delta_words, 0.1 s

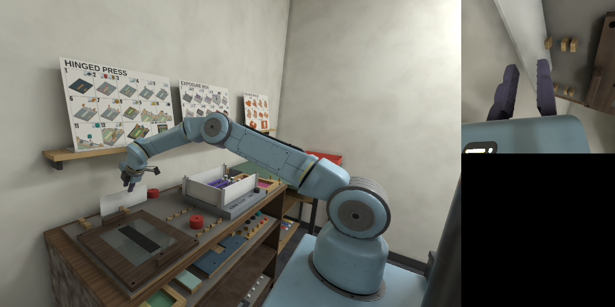R -393 342 792, -37 89 26, 73 45 -51, 24. Base. Camera 1254, 1 21 98, 100 -6 0

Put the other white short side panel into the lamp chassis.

R left 15 down 20 away 10 tipaway 0 B500500500
